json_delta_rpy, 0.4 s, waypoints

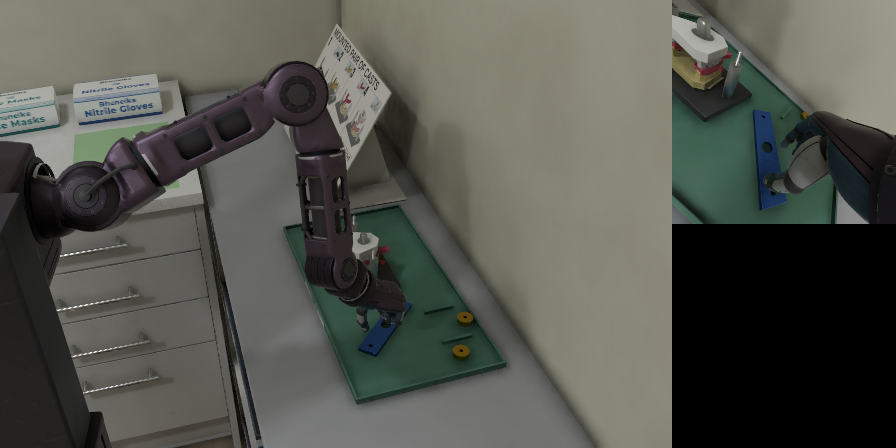R 110 -569 42, 10 3 -99, 32 -95 1, 25, tips 13 13 104, 13 64 105, 5 37 61, -8 34 54, -18 33 49. Base. Camera -825 -430 903, 82 -6 -57, -9 -100 -3

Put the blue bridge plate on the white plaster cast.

{"arm": {"position": {"x": 10.3, "y": -6.6, "z": 11.0}, "rotation": {"roll": -0.1, "pitch": 0.1, "yaw": -29.3}, "grip": 0.37, "thumb": {"thumb_x": -0.1, "thumb_y": -3.0, "thumb_z": 0.0}, "index": {"index_x": 0.0, "index_y": 4.4, "index_z": 0.3}, "middle": {"middle_x": -0.8, "middle_y": 0.0, "middle_z": 1.0}, "ring": {"ring_x": 0.0, "ring_y": 0.0, "ring_z": 1.8}, "little": {"little_x": 0.3, "little_y": 0.0, "little_z": 1.7}}, "base": {"forward": 0.0, "left": -0.2, "turn_left": 0.0}}
